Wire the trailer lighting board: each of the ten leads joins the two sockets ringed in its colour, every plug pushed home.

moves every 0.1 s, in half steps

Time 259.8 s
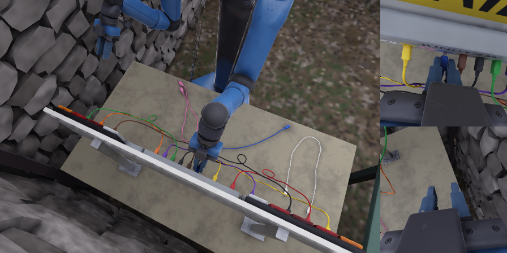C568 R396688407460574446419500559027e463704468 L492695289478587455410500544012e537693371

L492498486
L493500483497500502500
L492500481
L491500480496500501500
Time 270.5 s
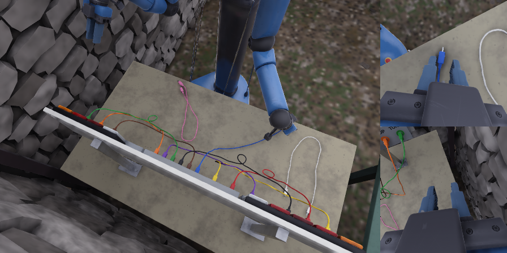C568 R396666407460574446419500559027e463681468 L596749348545586522544500410026e558682412

hold
hold
hold
L500500503
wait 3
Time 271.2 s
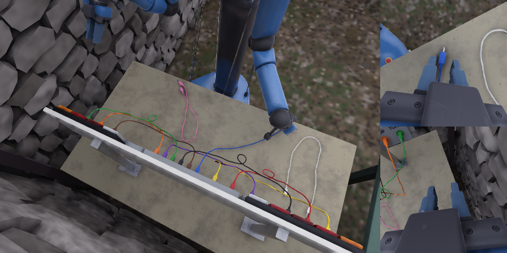C568 R396666407460574446419500559027e463681468 L596749349545587522544500410026e558682413

L504508502
L509518506500502500500
L510528508
L507532507
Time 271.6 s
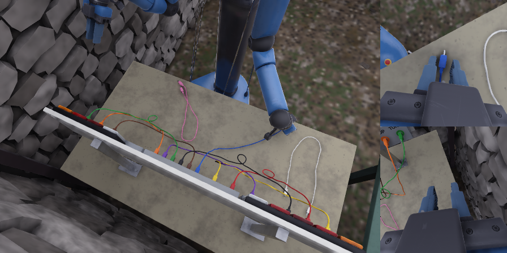C568 R396666407460574446419500559027e463681468 L597754350545587522544500410026e557682413

L504528502
L501522502500500500474
L498512501
hold
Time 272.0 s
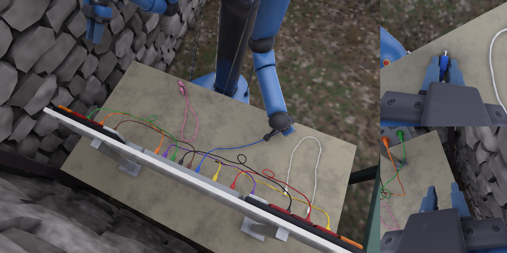C568 R396666407460574446419500559027e463681468 L597758350545586522544500410013e558682412

L500500500
hold
hold
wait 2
L496486491498510501500
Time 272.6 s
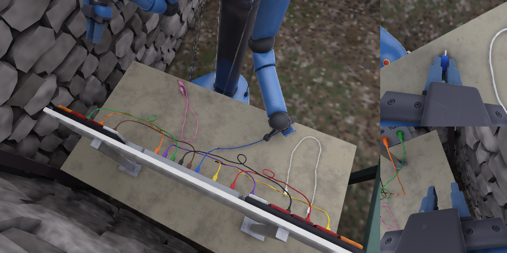C568 R396666407460574446419500559027e463681468 L597758350545587522544500410011e558682412

L489470478500524503500
L482448461501542504500
L474430445502556506500
L468424434502564506500
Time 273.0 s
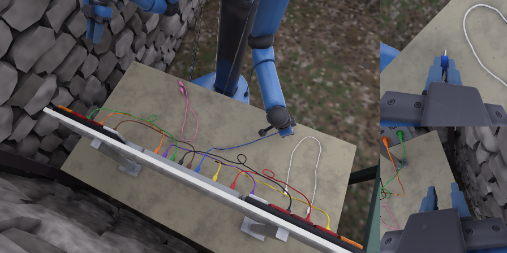C568 R396666407460574446419500559027e463681468 L593745340546588506509502400011e557682415

L465424429502566506500
L461426424501568504500
L458430420501568504500
L457434418500568503500
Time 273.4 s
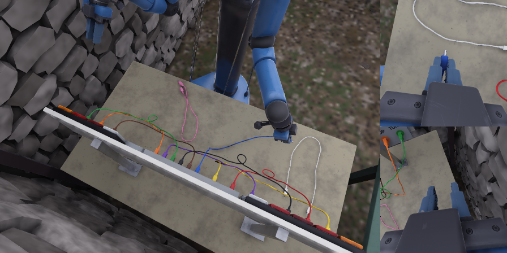C568 R396666407460574446419500559027e463681468 L584729323541590484459502409011e558682413

L455434419500568503500
L455436419500568503500
L455436419498568501500
L454438417497570502500
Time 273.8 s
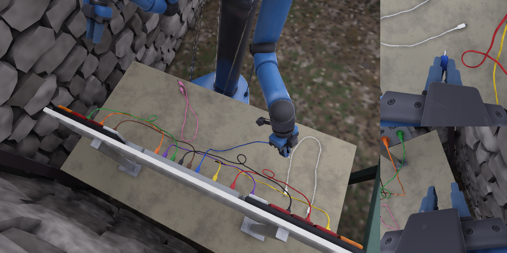C568 R396666407460574446419500559027e463681468 L574715305526590465419501442011e558682404

L452440419497570502500
L454440420496568501500
L455442422494568499500
L453444423494568499500
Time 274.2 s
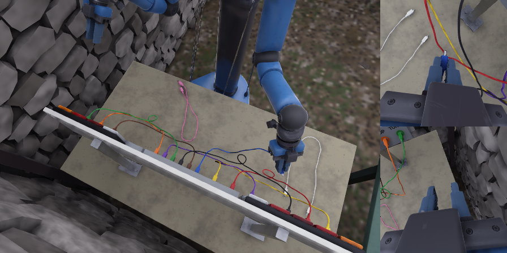C568 R396666407460574446419500559027e463681468 L563702287504589454400499490011e559680390

L453450423494568499500
L453460423493566500500
L457470425493560500500
L467486440496544501500
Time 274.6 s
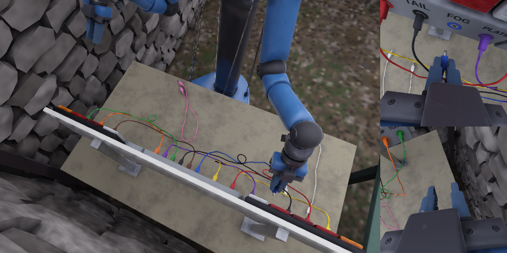C568 R396666407460574446419500559027e463681468 L554694271482587454407500536011e560674374

L480500461498528501500
L490502482
hold
hold
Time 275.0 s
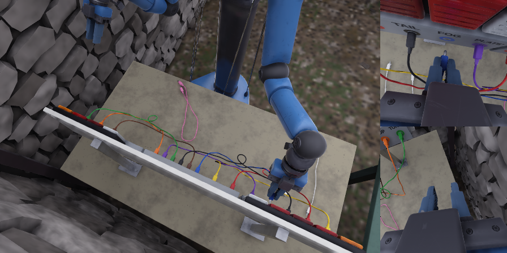C568 R396666407460574446419500559027e463681468 L552695267478587455410500544011e560672368

L500500500
hold
hold
hold
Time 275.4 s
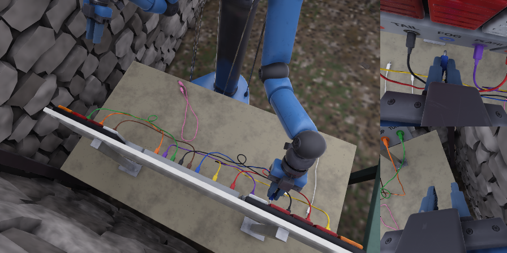C568 R396666407460574446419500559027e464681468 L552695267478587455410500544011e560672368

hold
hold
L497500495
L494500487
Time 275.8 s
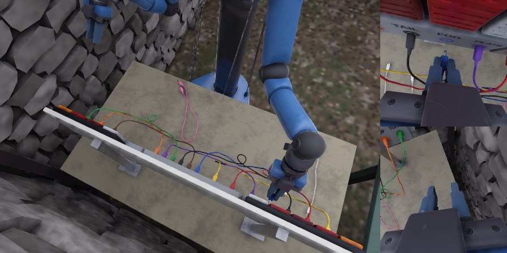C568 R396666407460574446419500559027e463681468 L551695266478587455410500544011e560672368

L493500483
L493500483
L492498486
L495498489
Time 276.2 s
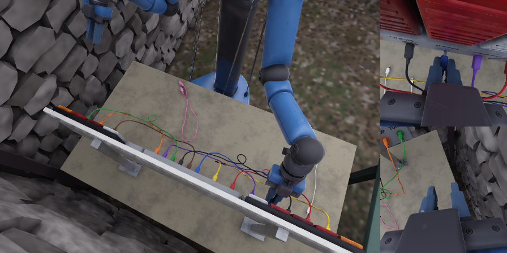C568 R396666407460574446419500559027e463681468 L549695263478587455410500544011e560670365

L495500489
L492500486498500501500
L491500484
L491500480496502501500
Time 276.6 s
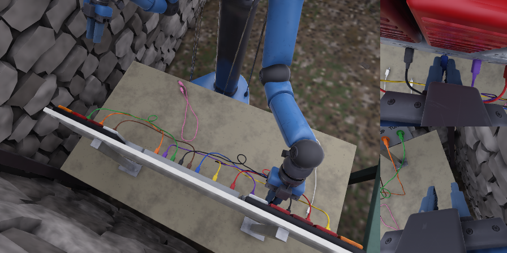C568 R396666407460574446419500559027e464681468 L549695261478586455410500544011e559669363

L489500478494502502500
L489500478
L488500476
hold
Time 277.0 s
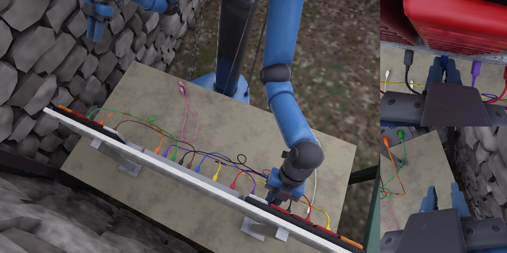C568 R396665408460574446419500559027e464681468 L549695260478587455410500544011e559668362

hold
hold
L494500485496500501500
L498500494500500500500
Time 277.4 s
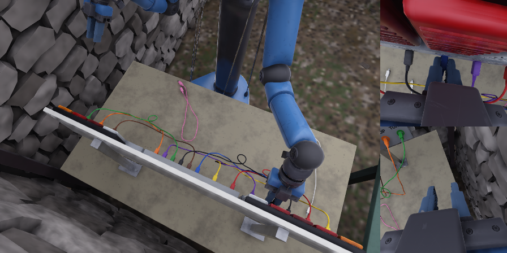C568 R396665408460574446419500559027e464682468 L549695260478587455410500544011e559668362

L499500498
L498500501
L497500500
L495500496498500501510
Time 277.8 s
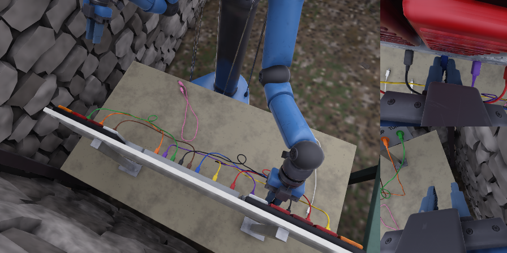C568 R396666407460574446419500559027e463681468 L549695260478587456410500544011e559669362

L497500495498500501508
hold
hold
hold
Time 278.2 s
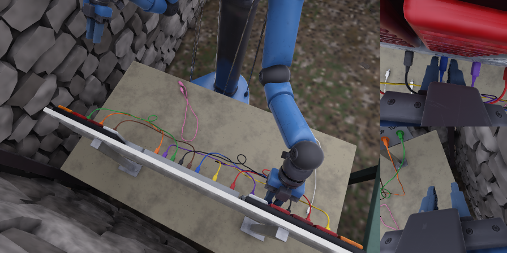C568 R396666407460574446419500559027e463681468 L548695260478586455410500544019e559669362

hold
L500498503
L504482509
L510466518500500500507
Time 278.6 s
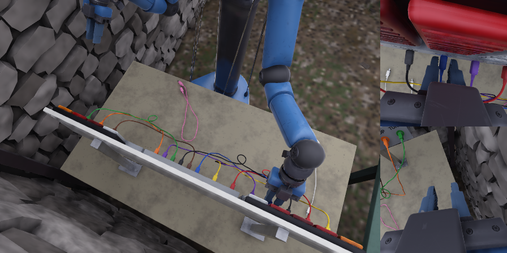C568 R396666407460574446419500559027e463681468 L549692261477586455410500544019e559669362

L523460540
L538470561
L553508572503498500500
L561550579504498499500
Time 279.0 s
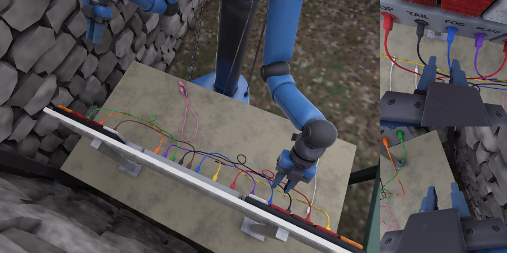C568 R396666407460574446419500559027e463681468 L558691274478587456410499543026e562673370

L564572580506498498500
L561578577507498500500
L559580573504496499500
L560582571506496498500
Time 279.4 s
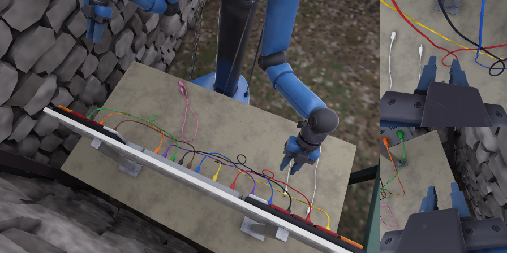C568 R396666407460574446419500559027e463681468 L572708291479589459409498541026e564679387

L560582571506496498500
L559584566504494499500
L558590562503494498500
L556596551503494498500
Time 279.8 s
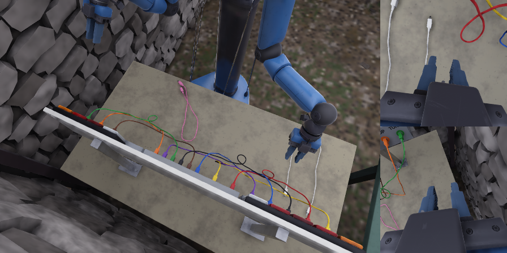C568 R396666407460574446419500559027e463681468 L584727305481590461407497538026e562681400

L550602526502494499500
L543604494499494498500
L529594455496496498500
L515580421493496497500
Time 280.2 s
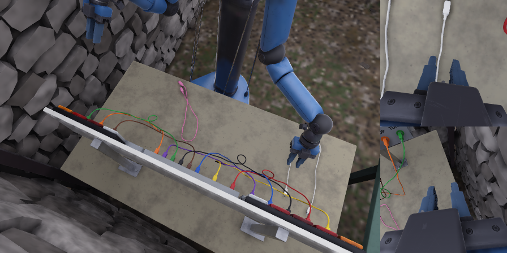C568 R396666407460574446419500559027e463681468 L592747303483590459406498535026e565681397

L491550401492496499500
L473522399491498501500
L468502423493498500500
L473494451496500501500
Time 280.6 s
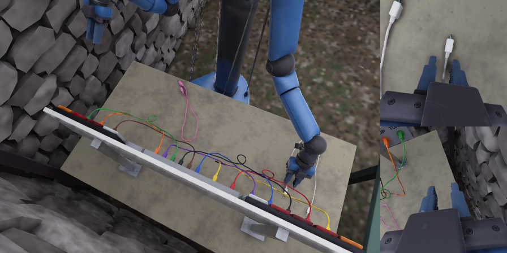C568 R396666407460574446419500559027e463681468 L588755284484587454406500533026e570677381

L484492477
hold
hold
L499498498
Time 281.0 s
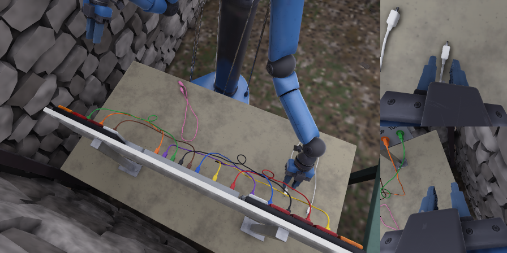C568 R396666407460574446419500559027e463681468 L586754281483587453406500533026e570676379

L498500497502498499500
L497502492514498495500
L494504487526496492500
L491506484528496490500
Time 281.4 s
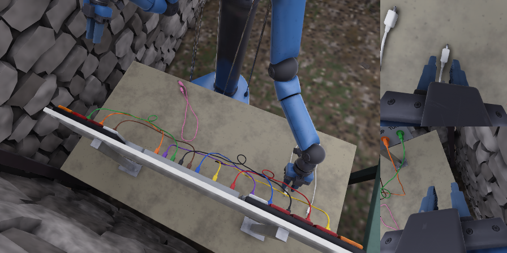C568 R396666407460574446419500559027e464681468 L585755279488593464405500531026e570674373

L494512487526496492500
L496512491520498493500
L495510493515498494500
L499508498
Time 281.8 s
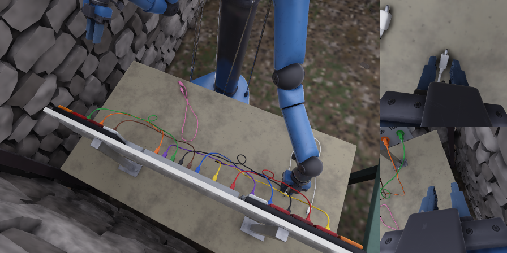C568 R396666407460574446419500559027e463681468 L584757277493597477404500529026e570667362

L500504500503500500474
hold
hold
L500500500
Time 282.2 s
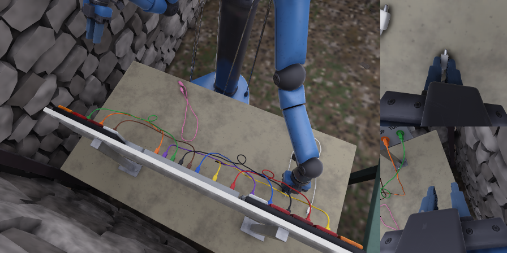C568 R396666407460574446419500559027e463681468 L584758277493597478404500529012e571666360

hold
hold
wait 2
L511490505498500501500
L526482513496500501500
